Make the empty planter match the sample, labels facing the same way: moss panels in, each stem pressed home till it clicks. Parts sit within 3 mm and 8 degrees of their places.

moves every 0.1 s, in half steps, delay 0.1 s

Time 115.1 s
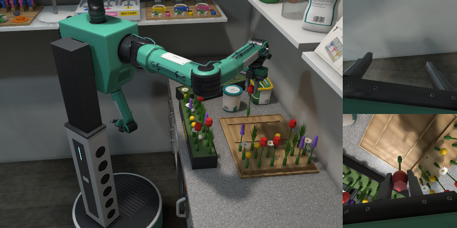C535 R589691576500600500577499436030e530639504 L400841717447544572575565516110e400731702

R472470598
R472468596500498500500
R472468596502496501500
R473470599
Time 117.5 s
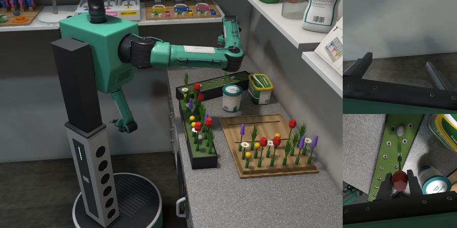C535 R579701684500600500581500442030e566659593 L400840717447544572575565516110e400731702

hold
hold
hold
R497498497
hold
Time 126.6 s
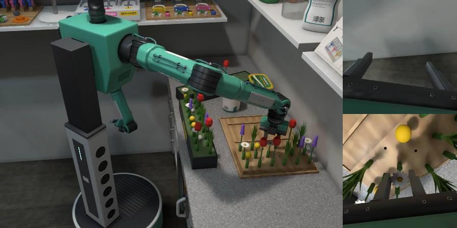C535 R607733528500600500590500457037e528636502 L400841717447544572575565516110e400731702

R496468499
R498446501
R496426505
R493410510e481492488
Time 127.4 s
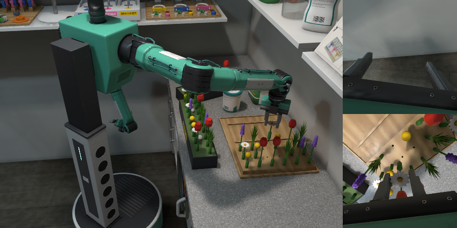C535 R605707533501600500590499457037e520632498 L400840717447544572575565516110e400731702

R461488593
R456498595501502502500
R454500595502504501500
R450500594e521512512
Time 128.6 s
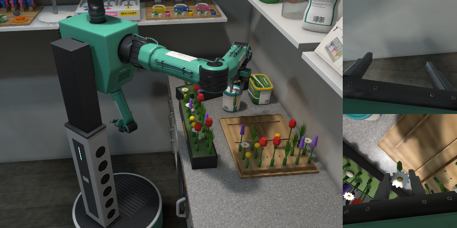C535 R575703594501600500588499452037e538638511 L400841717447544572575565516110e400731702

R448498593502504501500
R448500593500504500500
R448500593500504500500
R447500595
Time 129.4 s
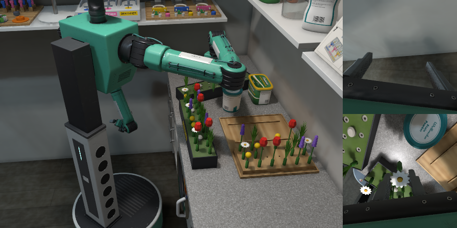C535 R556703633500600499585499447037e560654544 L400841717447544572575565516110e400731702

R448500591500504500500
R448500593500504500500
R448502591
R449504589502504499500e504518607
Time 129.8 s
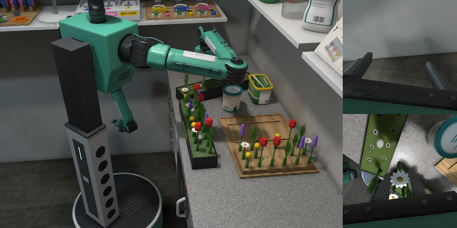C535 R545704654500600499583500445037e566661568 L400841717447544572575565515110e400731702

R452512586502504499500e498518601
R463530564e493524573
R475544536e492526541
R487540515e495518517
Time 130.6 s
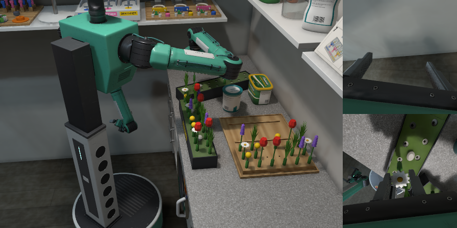C535 R533714677500600500582500443037e565668591 L400841717447544572575565516110e400731702

hold
R497510497
R497522497
R497524497
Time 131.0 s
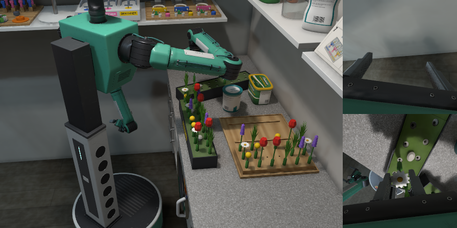C535 R533716677500600500582500443037e565669590 L400841717447544572575565516110e400731702

R496520499500502500500
R498518499
R498518499
R496520499
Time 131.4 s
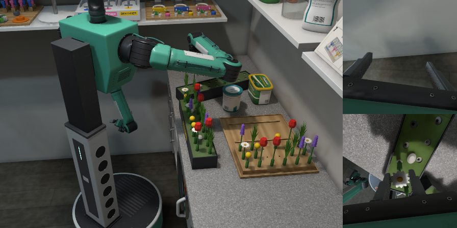C535 R533721677500600500581500442037e564671590 L400841717447544572575565515110e400731702

R496524499
R496526499
R498524499
R499522498
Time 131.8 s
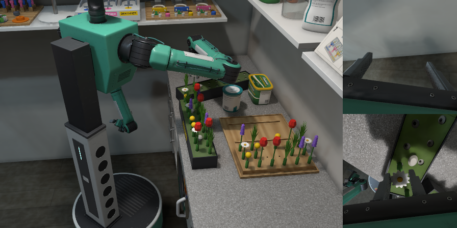C535 R533725677500600501581500442037e564673590 L400840717447544572575565516110e400731702

hold
hold
R499514496
R499506496
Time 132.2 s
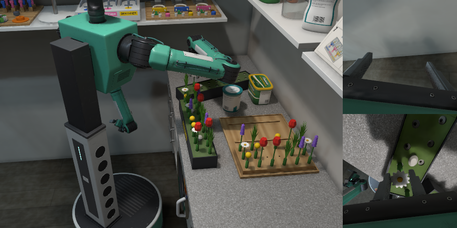C535 R533725677500600501581500442037e564673590 L400841717447544572575565516110e400731702

R499500498
R499494498
R499492498
hold
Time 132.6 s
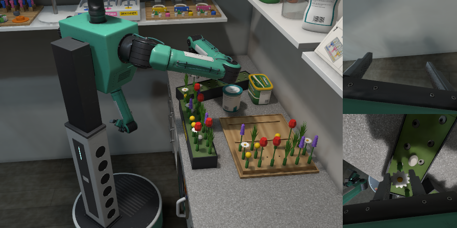C535 R533725677500600500581500442037e564673590 L400841717447545572575565515110e400731702

hold
R499492498500500500510
hold
hold
hold
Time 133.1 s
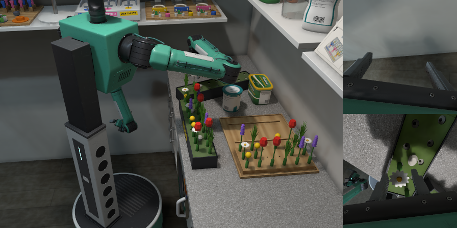C535 R533724677500600500581500442047e564673589 L400840717447544572575565516110e400731702

R498492499
R498480499
R500462494
R504444485
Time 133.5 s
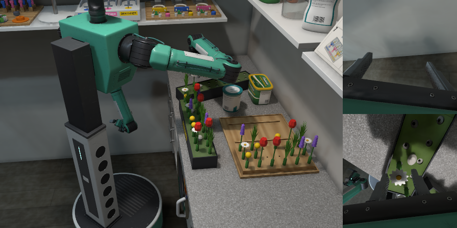C535 R533722677500600500581500442047e564672589 L400841717447544572575565515110e400731702

R519446464
R536464433e507468431
R548478414498502499500
R547480410
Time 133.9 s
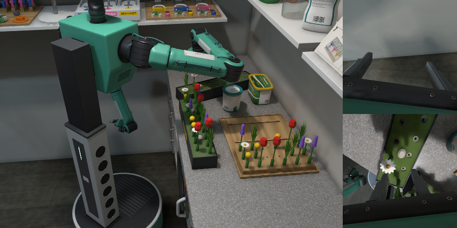C535 R538712668500600500581500442047e566666580 L400841717447544572575565515110e400731702

R545482409500502500500
R543482408
R538484407498502499500
R536484404
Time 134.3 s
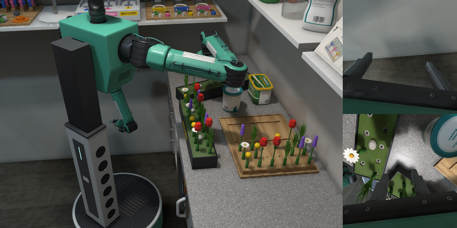C535 R548709650500600501581500441047e564660557 L400841717447544572575565516110e400731702

R536484404500502500484
R531486401500502500500
R529486400
R527486402498502499500
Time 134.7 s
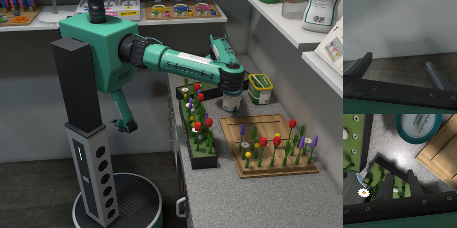C535 R557706626500600500580500440031e555651533 L400841717447544572575565516110e400731702

R525488401
R522490402500502500500e436460421
R521488400500502500500e430464425
R519488397500502500500e429458438
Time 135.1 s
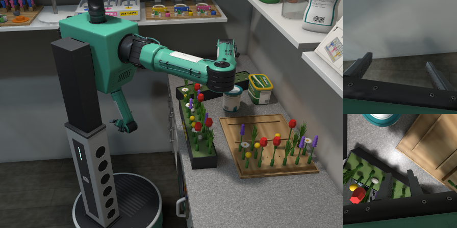C535 R563704604500600500579500439031e542641514 L400841717447544572575565515110e400731702

R519490399498502499500e431462444
R519488397498502499500
R521488398500502500500
R519490397500502500500
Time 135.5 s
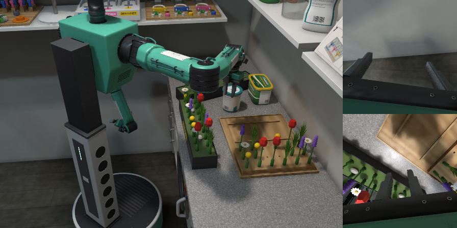C535 R567702585500600500578500438031e525632501 L400840717447544572575565516110e400731702

R519488399498502499500
R519488399498502499500
R519492399500502500500e445490476
R518496401500502500500e452496480
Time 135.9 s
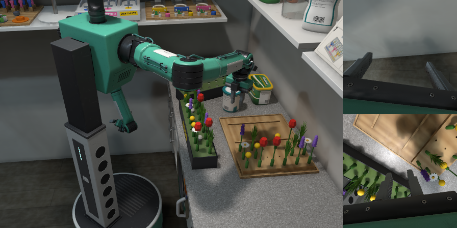C535 R573700559500600500577500436031e510626493 L400841717447544572575565516110e400731702

R516512417e472496490
R510534443498502499500e487500494
R505540468
R501530488
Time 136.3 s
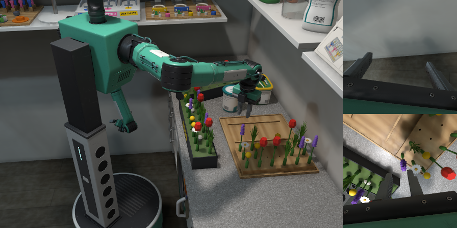C535 R577704541500600500576500435031e503626490 L400840717447544572575565516110e400731702

R497516497
hold
hold
hold
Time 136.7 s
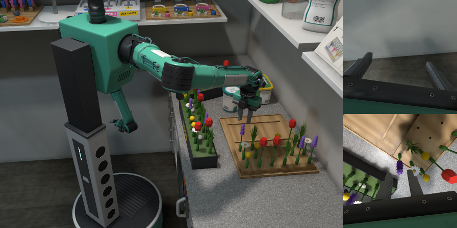C535 R577709540500600500576500435031e504626491 L400841717447544572575565515110e400731702

hold
R498510501
R496522501
R496534499
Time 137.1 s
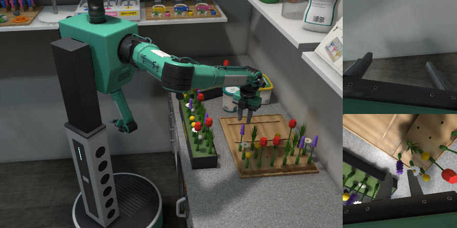C535 R577709540500600500576500435031e504626491 L400841717447544572575565516110e400731702

R496542499
R496544499
R496542499e515512504
R496532499e508512500
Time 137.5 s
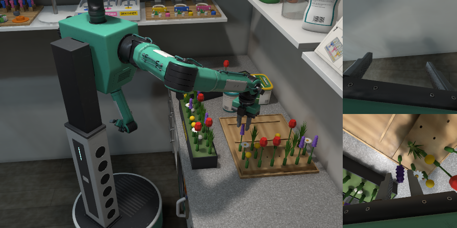C535 R577719540500600500576500435031e507627492 L400841717447544572575565516110e400731702

R496520501
R496508501
hold
hold
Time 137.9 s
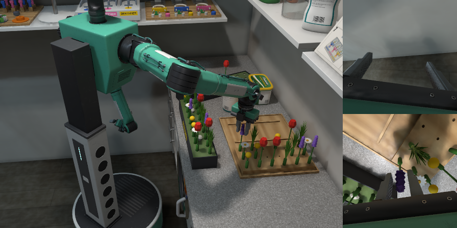C535 R577724540500600500576500435031e508629492 L400841717447544572575565516110e400731702

R496498499500500500469
hold
hold
hold
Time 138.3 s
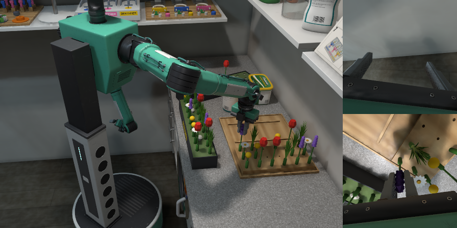C535 R577724540500600500576500435018e508629492 L400841717447544572575565516110e400731702

R498490499
R498478499
R496460505
R494440513
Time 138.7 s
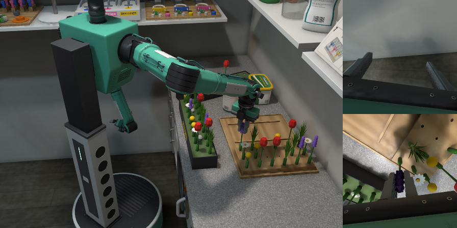C535 R577722539500600500576500435018e508628492 L400841717447544572575565516110e400731702

R487442536
R478462569500498500500
R475478595e534512512
R472484602500498500500e545522517
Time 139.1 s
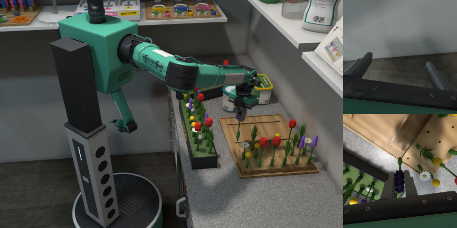C535 R574711551500600499576500436018e507626492 L400841717447544572575565516110e400731702

R473486600
R471486598502498501500
R469484599502496501500
R471484600
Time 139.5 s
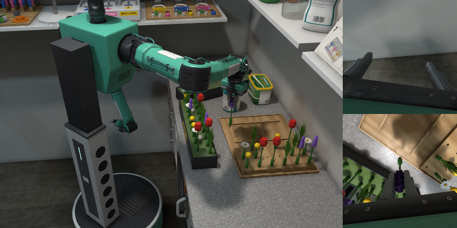C535 R568708573500600500577500437018e518630497 L400841717447544572575565516110e400731702

R471486600
R471486600500498500500
R471484600
R471484600502498501500
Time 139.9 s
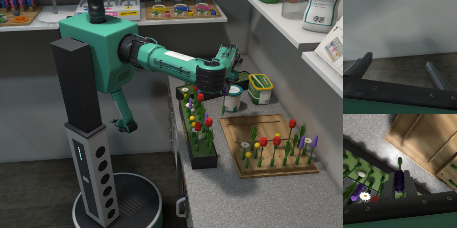C535 R563705596500600499578500438018e533636507 L400841717447544572575565516110e400731702

R471486600
R470486602500498500500
R471484600500496500500
R472484598
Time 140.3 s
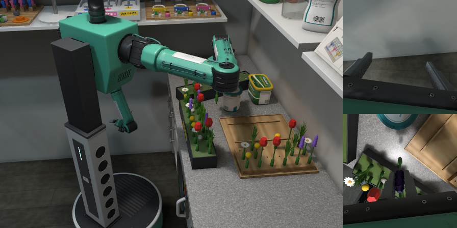C535 R557702618500600499579500439018e549646523 L400841717447544572575565516110e400731702

R472484598e553532603
R469484599501498498500
R470484602
R471486600502498501500
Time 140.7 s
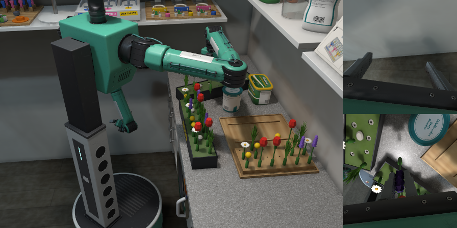C535 R551699640500600499580499441018e561653546 L400841717447544572575565515110e400731702

R470488597502498501500
R470492597
R474508582501498498500
R481530557e503512561
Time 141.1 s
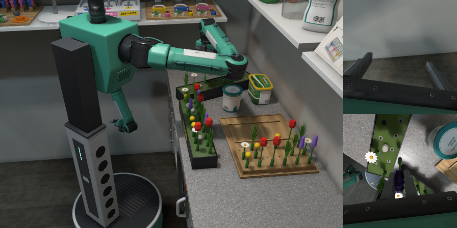C535 R546697659500600500581500441018e567658571 L400841717447544572575565516110e400731702

R488540528e499510531
R495530509e498516508
R496518501e498514499
Re500504500
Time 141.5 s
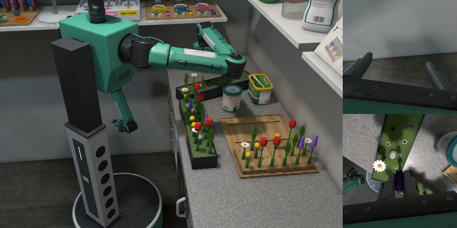C535 R544705668500600500581500442018e567661579 L400840717447544572575565516110e400731702

hold
hold
hold
R496510499
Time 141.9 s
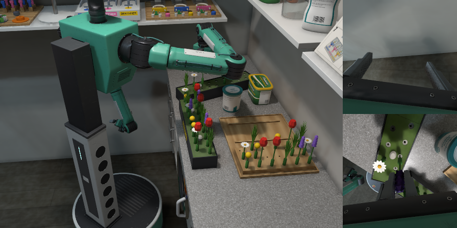C535 R544705668500600500581500442018e567662579 L400841717447544572575565515110e400731702

R494522498
R494524498
R494520498
R494518498
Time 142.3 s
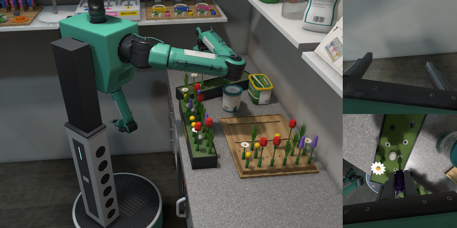C535 R543710668500600500581500442018e566663579 L400841717447544572575565516110e400731702

R496516499
R498520499
R498526499
R496528499
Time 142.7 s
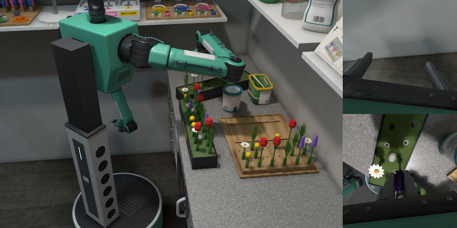C535 R543715668500600500581500442018e566665578 L400841717447544572575565516110e400731702

R496524499
R494524498
hold
hold
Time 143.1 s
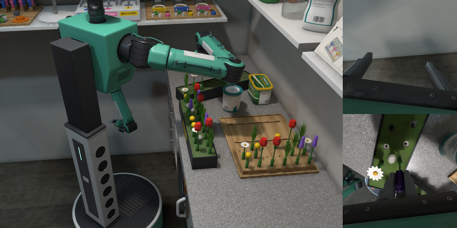C535 R543716668501600501581499442018e566666578 L400840717447544572575564516110e400731702

R494514498
R494506498
R494498498
R494492498
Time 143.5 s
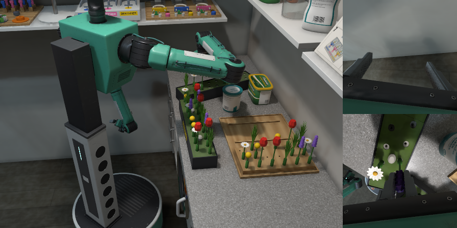C535 R544716668501600500581499442018e566666578 L400841717447544572575565515110e400731702

hold
hold
R494492500500500500511
hold
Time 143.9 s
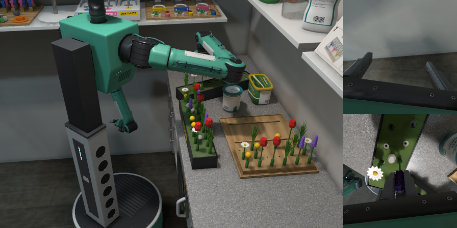C535 R544716668501600500581499442018e566666578 L400841717447544572575565515110e400731702

hold
hold
R498490499
R498478499
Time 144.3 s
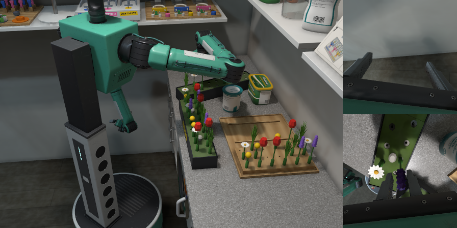C535 R543715668500600500581500442029e566666578 L400841717447544572575565516110e400731702

R498456499
R498432499e506470508
R509428484
R527442458
